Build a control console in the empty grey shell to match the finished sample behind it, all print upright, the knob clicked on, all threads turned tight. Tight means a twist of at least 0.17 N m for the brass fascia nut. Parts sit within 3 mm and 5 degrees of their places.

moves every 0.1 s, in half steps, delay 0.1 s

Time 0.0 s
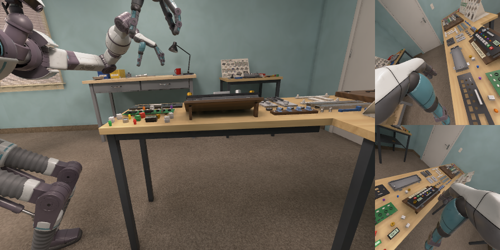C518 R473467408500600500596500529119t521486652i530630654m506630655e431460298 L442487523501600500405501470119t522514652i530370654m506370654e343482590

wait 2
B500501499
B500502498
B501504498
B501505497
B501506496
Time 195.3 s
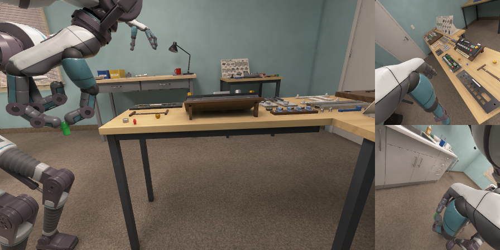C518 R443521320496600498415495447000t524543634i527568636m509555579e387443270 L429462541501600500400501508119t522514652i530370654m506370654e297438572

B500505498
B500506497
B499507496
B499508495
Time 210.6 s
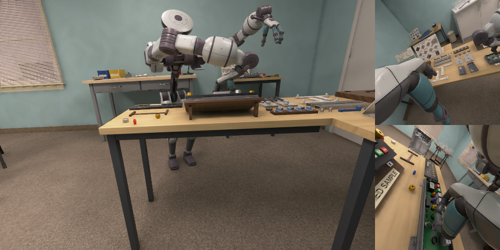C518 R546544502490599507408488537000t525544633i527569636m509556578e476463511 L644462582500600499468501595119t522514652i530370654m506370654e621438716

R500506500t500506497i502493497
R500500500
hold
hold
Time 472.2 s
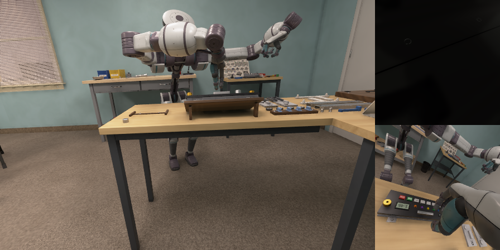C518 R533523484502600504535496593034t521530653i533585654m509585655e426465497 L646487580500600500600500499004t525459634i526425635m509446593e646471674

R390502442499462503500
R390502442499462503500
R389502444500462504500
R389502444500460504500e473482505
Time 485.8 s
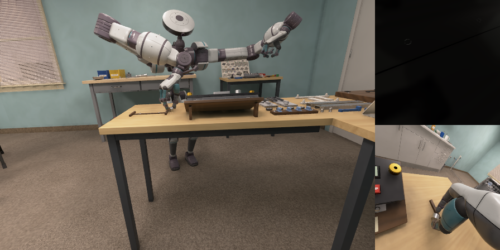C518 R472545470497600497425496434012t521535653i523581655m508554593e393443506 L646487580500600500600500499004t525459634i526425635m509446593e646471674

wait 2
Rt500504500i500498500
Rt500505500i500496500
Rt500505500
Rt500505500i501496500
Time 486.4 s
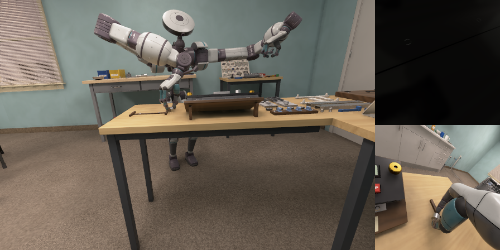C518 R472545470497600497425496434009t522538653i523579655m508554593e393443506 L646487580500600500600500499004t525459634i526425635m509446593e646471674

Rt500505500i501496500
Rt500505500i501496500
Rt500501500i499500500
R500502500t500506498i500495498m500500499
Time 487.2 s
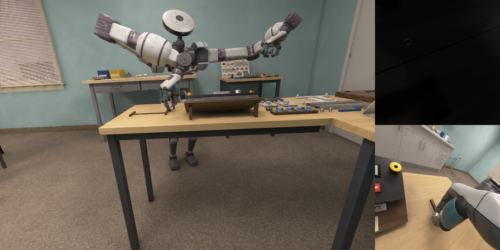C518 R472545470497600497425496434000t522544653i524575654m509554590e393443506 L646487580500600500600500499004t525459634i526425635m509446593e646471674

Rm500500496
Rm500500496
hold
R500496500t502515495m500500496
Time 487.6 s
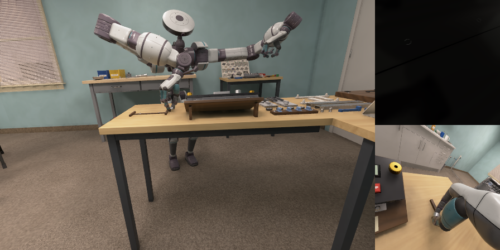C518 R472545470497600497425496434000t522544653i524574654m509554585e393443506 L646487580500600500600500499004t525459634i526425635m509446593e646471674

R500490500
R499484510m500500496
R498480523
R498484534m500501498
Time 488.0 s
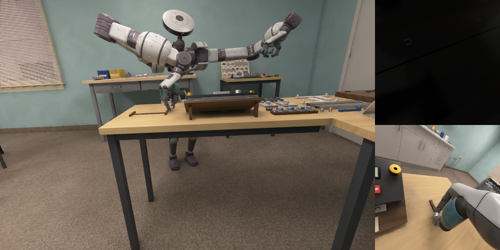C518 R472544471497600497425496434000t521544653i524574654m509554581e393442506 L646487580500600500600500499004t525459634i526425635m509446593e646471674

R498492542
R497500544
R498502546e501492502
R498502546
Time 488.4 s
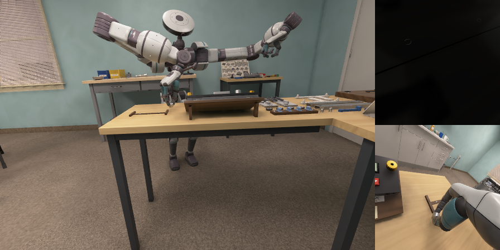C518 R472541479497600496425496434000t521544653i524574654m509555579e391441507 L646487580500600500600500499004t525459634i526425635m509446593e646471674

R499504543
R500510533
R500514519
R499514506
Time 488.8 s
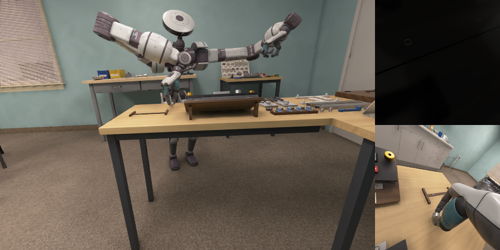C518 R471542489497600496425496434000t521544653i524574654m509555579e392441507 L646487580500600500600500499004t525459634i526425635m509446593e646471674

hold
hold
hold
hold
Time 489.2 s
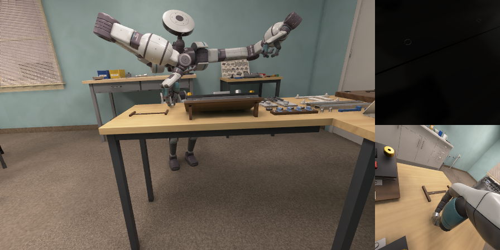C518 R471544490497600497425496434000t521544653i524574654m509555579e392442506 L646487580500600500600500499004t525459634i526425635m509446593e646471673

R500502500
R500506500
R500508500
R500508500
R500506500
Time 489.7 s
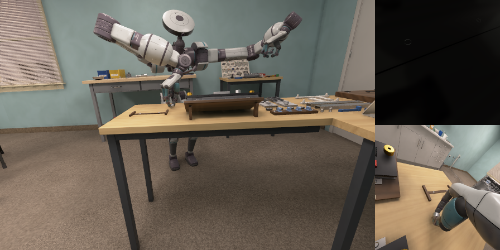C518 R471545490497600497425496434000t521544653i524574654m509555579e393442506 L646487580500600500600500499004t525459634i526425635m509446593e646471674

R500500500
hold
hold
hold
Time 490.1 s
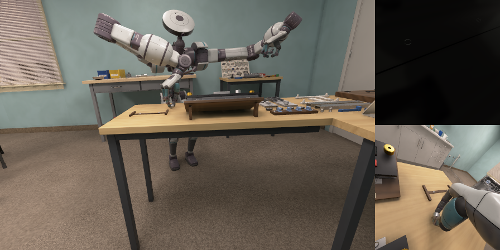C518 R471546490497600497425496434000t521544653i524574654m509555579e393443506 L646487580500600500600500499004t525459634i526425635m509446593e646471674

R500500500
hold
Rt503512497i502488497
Rt501504499i501495499
Rt500499500i500501500
hold
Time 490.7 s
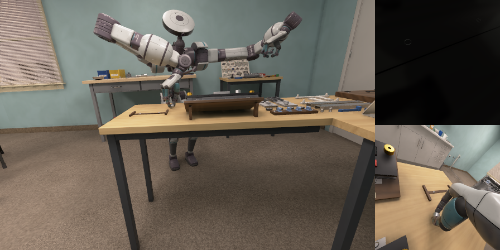C518 R471545490497600497425496434001t522543653i524575655m509555579e393442506 L646487580500600500600500499004t525459634i526425635m509446593e646471674

hold
Rt500500499i500501500
Rt500498500i499503500
Rt500491500i499507500m500500502
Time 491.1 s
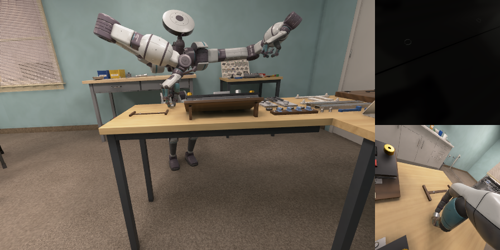C518 R471545490497600497425496434004t521542653i524576655m509555579e393443506 L646487580500600500600500499004t525459634i526425635m509446593e646471674

Rt500488501i498511500m500497505
Rt500489500m500499508
Rt500494500i499504500m500500508
Rm500501508
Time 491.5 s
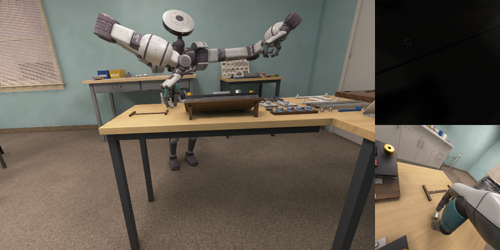C518 R471546490497600497425496434016t521533653i523585655m509553582e393443506 L646487580500600500600500499004t525459634i526425635m509446593e646471674

Rm500500503
R500490500m500500503
R500480500m500501502
R499474498503508498500
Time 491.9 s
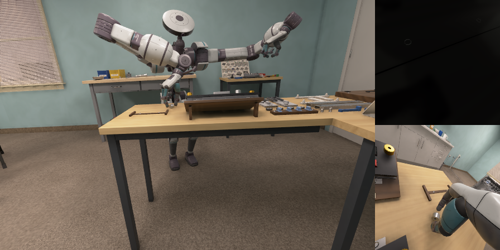C518 R471545490497600497425496434021t521529653i522587655m509554590e392442506 L646487580500600500600500499004t525459634i526425635m509446593e646471674

R498472497507520493500
R499478494514536489500m500500501
R496488493524552485500
R496494493531560485500e484518501
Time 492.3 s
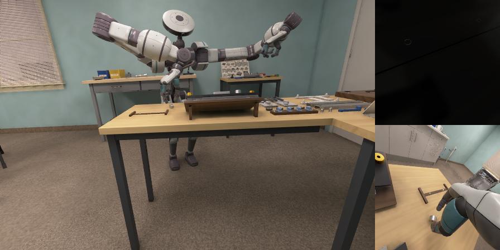C518 R471539489502600502416503446022t521529653i522587655m509554592e389442508 L646487580500600500600500499004t525459634i526425635m509446593e646471674

R495496492532564487500e486520500
R496494490536564489500e487524499
R495496492540562492500e489526497
R495498492542560495500
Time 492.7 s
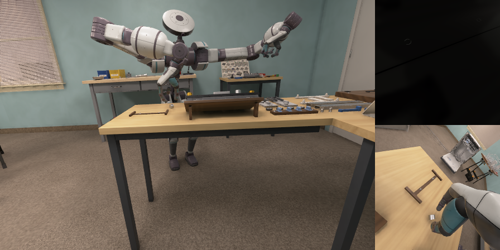C518 R471538489518596521402520493022t521529653i522587655m509554593e386446508 L646487580500600500600500499004t525459634i526425635m509446593e646471674

R496498490543558497500
R495502489547558499500
R493502488549556500500
R493506488552552503500e500546493
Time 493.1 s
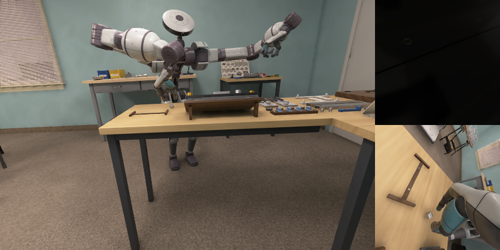C518 R470537487534586538411516542022t521529653i522587655m509554593e384454506 L646487580500600500600500499004t525459634i526425635m509446593e646471674

R493508488553548505500e505544492
R496512490537532503500e506534494
R500514496517514501500
R500508500
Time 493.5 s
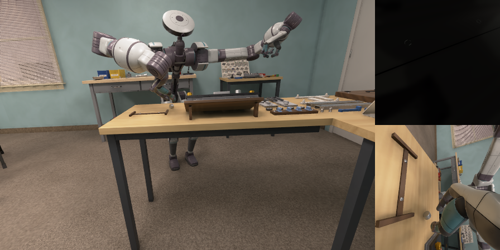C518 R469538485547572551430495571022t521529653i522587655m509554593e385462505 L646487580500600500600500499004t525459634i526425635m509446593e646471673

R499506503
R500500500500502500500
hold
hold
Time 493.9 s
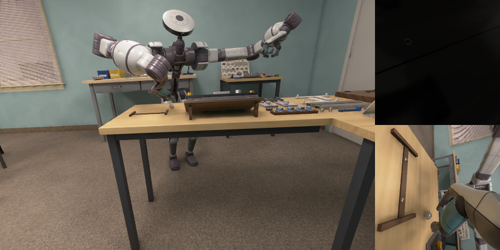C518 R470539486548571552431493573022t521529653i522587655m509554593e385464505 L646487580500600500600500499004t525459634i526425635m509446593e646471674

hold
R497510502
R495520503500502500500
R494528506500506500500
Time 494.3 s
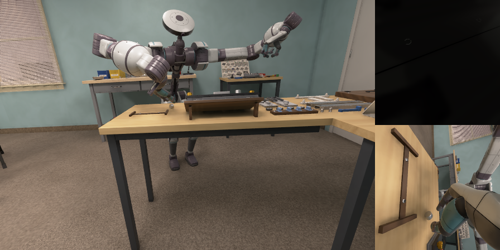C518 R469540486548571552432493573022t521529653i522587655m509554593e385464505 L646487580500600500600500499004t525459634i526425635m509446593e646471674

R496532509500508500500
R501528509500506500500
R503516505
R504506502500502500500
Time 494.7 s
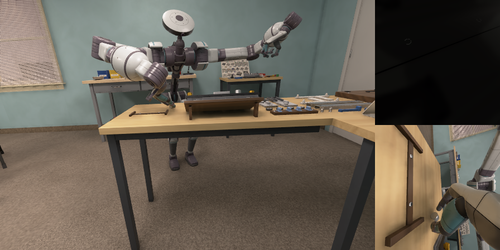C518 R469546487551570550435493576022t521529653i522587655m509554593e383467505 L646487580500600500600500499004t525459634i526425635m509446593e646471674

R501502502
hold
hold
hold
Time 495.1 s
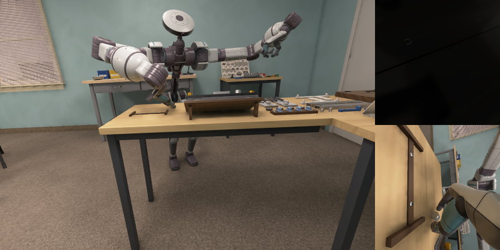C518 R469546488551570549436493577022t521529653i522587655m509554593e383468505 L646487580500600500600500499004t525459634i526425635m509446593e646471674

R500502500
R500504500
R500506500
R500506500
R500506500
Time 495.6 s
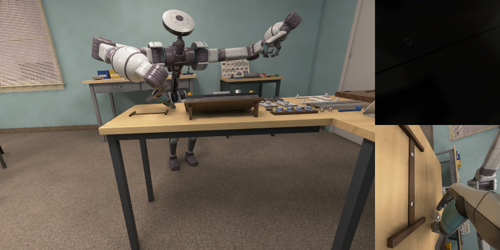C518 R469547488551570549436493577022t521529653i522587655m509554593e383468505 L646487580500600500600500499004t525459634i526425635m509446593e646471674

R500506500
R500506500
R500500500
hold
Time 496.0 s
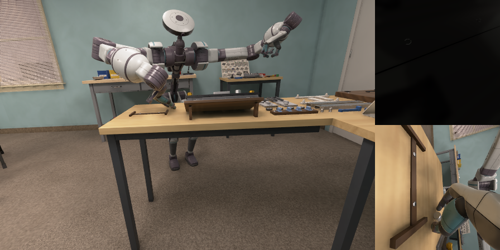C518 R469548488551570549436493577021t520529653i522587655m509554593e383469505 L646487580500600500600500499004t525459634i526425635m509446593e646471674

Rt502500500
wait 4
Rt501503500i501497500
Rt501504500i501496500
Ri500496500
Rt500504500i500496500
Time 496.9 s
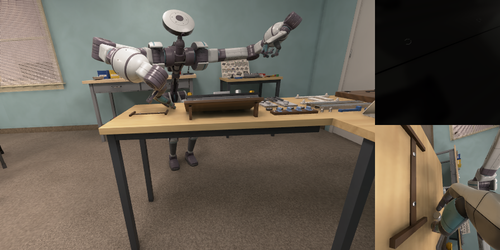C518 R469548488551570549436493577019t521530653i523585655m509554593e383468505 L646487580500600500600500499004t525459634i526425635m509446593e646471674

Ri500496500
Rt500503500i500496500
Rt500503500i500496500
Rt501504500i501496500
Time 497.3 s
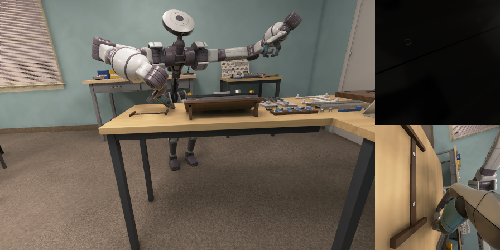C518 R469548488551570549436493577012t521534653i523580655m509554593e383468505 L646487580500600500600500499004t525459634i526425635m509446593e646471674

Rt501500500i500499500
Rt501505499i501494499m500500499
Rt502511497i502488496m500499496
Rt502516496i503484495
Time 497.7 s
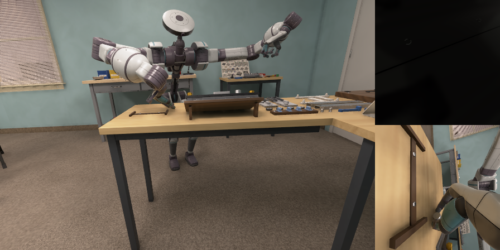C518 R469548488551570549436493577010t521535653i523578655m509554592e383468505 L646487580500600500600500499004t525459634i526425635m509446593e646471674

Rm500500496
Rt502516496i502485496m500500496
Rt502511497i501490497m500500496
Rt501506499i500494499m500500496
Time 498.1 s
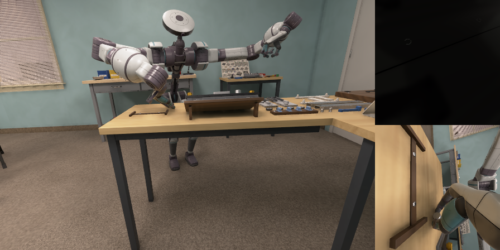C518 R469548488551570549436493577009t521537653i524577655m509554587e383468505 L646487580500600500600500499004t525459634i526425635m509446593e646471674

Rm500500496
R500494500m500500496
R500486500498500501500i501493498m500500496
R501480502492500510500
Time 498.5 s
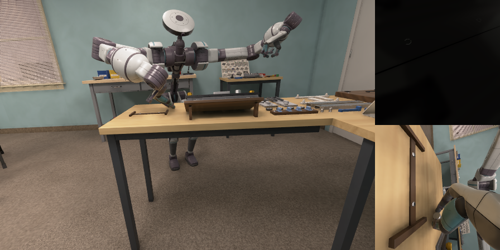C518 R469547487551571549436493577009t521536653i524578655m509554582e383468505 L646487580500600500600500499004t525459634i526425635m509446593e646471674

R504480502482498521500m500501498
R508478505473498531500t502508498i501493498m500502498
R509478506463498540500
R510478508459498544500e540426496 Le499500498
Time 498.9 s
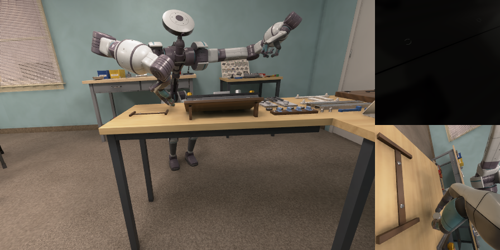C518 R469543488536585537437493577010t521536653i524578655m509555579e384462505 L646487580500600500600500499004t525459634i526425635m509446593e646471674

R511480510457498548500t501509498i501491497
R512486511456498551500t501511498i502489497
R516498514455498549500t501512497i502487496
R517508513455498549500t501514496i502486496e596448492
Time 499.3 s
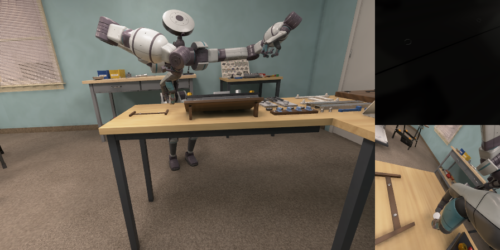C518 R470541489502600507437495578010t521536653i524577655m509556578e395447504 L646487580500600500600500499004t525459634i526425635m509446593e646471674

R515514512457500548500t502515495i502485495e611458492
R512518511457500548500t502515496e614470494
R511520510459498547500e620486495
R509520506463498542500e612496498
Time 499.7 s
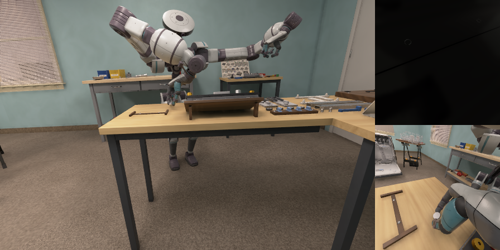C518 R472544490466591475438498578009t521537653i524577654m509556578e417438503 L646487580500600500600500499004t525459634i526425635m509446593e646471673

R506520506469498534500e595502501
R505516504477498524500
R502510503486500516500
R500506500492500510500
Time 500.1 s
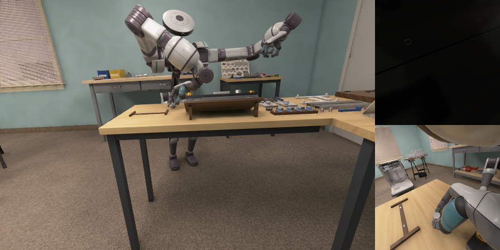C518 R472547490447573457437500578009t521537653i524577654m509556578e438438503 L647487580500600500600500499004t525459634i526425635m509446593e646471673

hold
hold
hold
R501502502
R501504502
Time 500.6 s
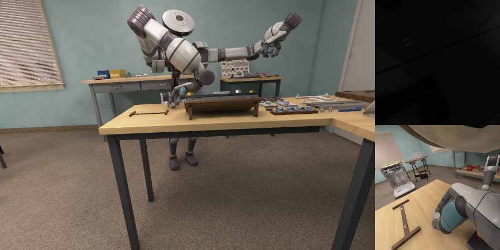C518 R472547490445571456437500578009t521537653i524577654m509556578e441439503 L646487580500600500600500499004t525459634i526425635m509446593e646471674

R500506500
R500506500
R500506500
R500500500
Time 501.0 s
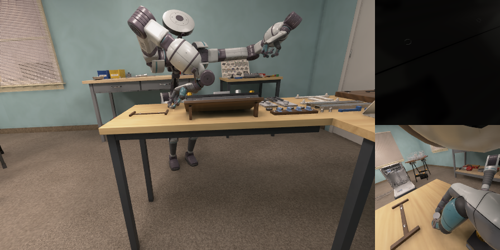C518 R472548490445571456437500578009t522537653i524577654m509556578e441439503 L646487580500600500600500499004t525459634i526425635m509446593e646471674

R499498498
hold
hold
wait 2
Rt501508498i501492498
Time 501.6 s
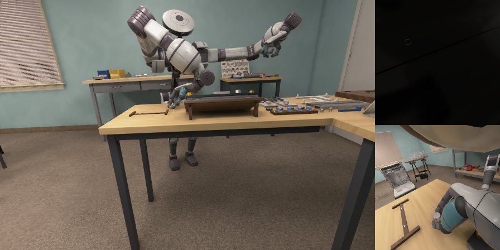C518 R472548490445571456437500578009t521537653i524577654m509556578e441439502 L646487580500600500600500499004t525459634i526425635m509446593e646471674

Rt500501500i500499500
Rt500499500i500501500
hold
Rt500499500i500500499
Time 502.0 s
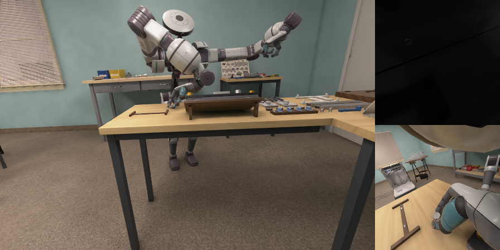C518 R472548490445571456437500578012t521535653i523579655m509556578e441439503 L646487580500600500600500499004t525459634i526425635m509446593e646471674

Rt500499500i500501500
Rt500495500i499504500
Rt500493500i499507500m500499506
Rt500493500m500498509
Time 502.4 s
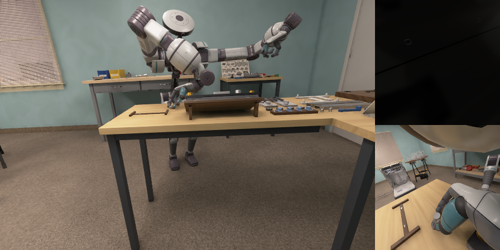C518 R472548490445571456437500578016t521533653i523582655m509556578e441439503 L646487580500600500600500499004t525459634i526425635m509446593e646471674

Rt500497500m500499510
R501498502i500501500m500500508
R506492506t500501500m500500503
R511482510m500500503
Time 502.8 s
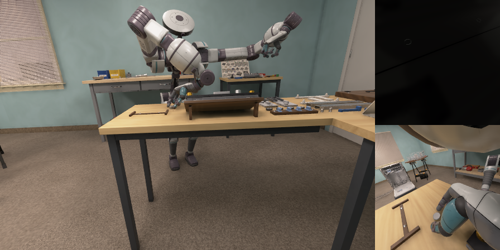C518 R472547490445571456437500578022t521528653i523587654m509554590e441439503 L646487580500600500600500499004t525459634i526425635m509446593e646471674

R516470514t500501500m500500502
R515466512
R509470506
R501482502
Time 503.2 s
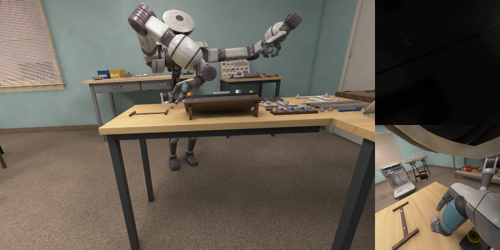C518 R475541493445571456437500578021t521529653i523587654m509554592e442436504 L646487580500600500600500499004t525459634i526425635m509446593e646471674

Rm499500501
R499500498
hold
hold
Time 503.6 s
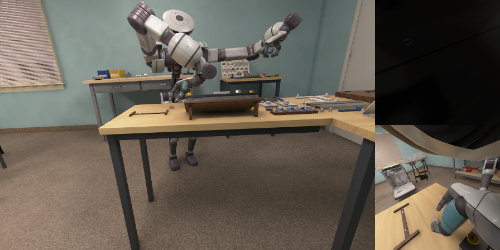C518 R475540492445571456437500578021t521529653i523587654m508554593e442434504 L646487580500600500600500499004t525459634i526425635m509446593e646471674

hold
Ri500501501
Rt500492502i501511502m500502507
Rt500477502i504526502m499512536
Rt501468501i509536499m498546557
Rt501467498m500564551
